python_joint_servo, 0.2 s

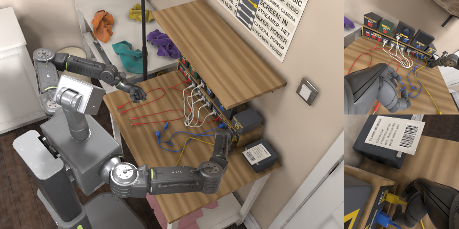R joints 82 42 -105 73 75 -47 167, 671 -253 30, 66 50 -56, -18 -62 -76, 11, tips 15 23 90, 14 56 92, 5 36 62, -8 34 56, -18 33 50. L joints 94 74 -103 128 96 -31 79, 430 122 193, -22 -86 -47, -91 1 41, 10, tips 15 -23 91, 15 -55 91, 6 -37 63, -8 -34 55, -18 -33 50. Torso joints 668. Base. Camera -209 -679 1395, 45 42 -78, 72 -69 4
right.servo_j([1.435, 0.725, -1.839, 1.270, 1.302, -0.826, 2.920])
right.gripper.move(0.011)
right.move_thumb(0.015, 0.023, 0.090)
right.move_index(0.014, 0.056, 0.092)
right.move_middle(0.005, 0.036, 0.062)
right.move_ring(-0.008, 0.034, 0.056)
right.move_little(-0.018, 0.033, 0.050)
left.servo_j([1.642, 1.294, -1.801, 2.240, 1.678, -0.538, 1.383])
left.gripper.move(0.010)
left.move_thumb(0.015, -0.023, 0.091)
left.move_index(0.015, -0.055, 0.091)
left.move_middle(0.006, -0.037, 0.063)
left.move_ring(-0.008, -0.034, 0.055)
left.move_little(-0.018, -0.033, 0.050)
torso.move(0.668)
base.move(0.000, 0.000, 0.000)

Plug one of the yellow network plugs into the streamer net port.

right.servo_j([1.435, 0.725, -1.840, 1.271, 1.302, -0.826, 2.921])
right.gripper.move(0.005)
right.move_thumb(0.015, 0.027, 0.090)
right.move_index(0.015, 0.051, 0.092)
right.move_little(-0.018, 0.033, 0.051)
left.move_thumb(0.015, -0.022, 0.091)
left.move_index(0.014, -0.056, 0.091)
left.move_middle(0.006, -0.037, 0.062)
left.move_little(-0.018, -0.033, 0.049)
